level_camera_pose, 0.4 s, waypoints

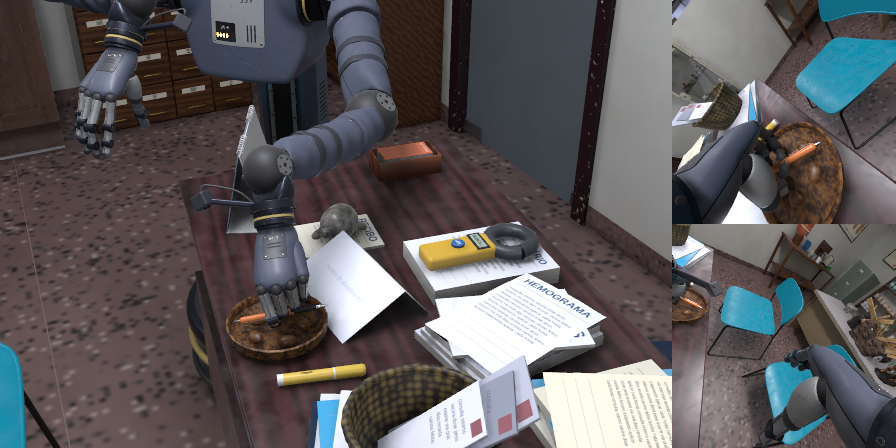R -367 554 1236, 0 100 0, -38 0 -93, 96, tips 15 -12 123, 21 106 124, 4 106 125, -13 107 122, -28 104 102. L -111 740 973, 9 100 1, -5 0 100, 0, tips 18 -37 106, 19 -55 107, 7 -45 63, -10 -43 56, -22 -42 51. Camera 1527, -2 51 86, 100 4 0
R408638559500600500462500407096t500500500i500500500m500500500r500500500l500500500 L472685493509600501495500600000t500500500i500500500m500500500r500500500l500500500

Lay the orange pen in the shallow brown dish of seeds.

L472689493509600500495501600000t500488495i504516486m500501500r500501500l501500500
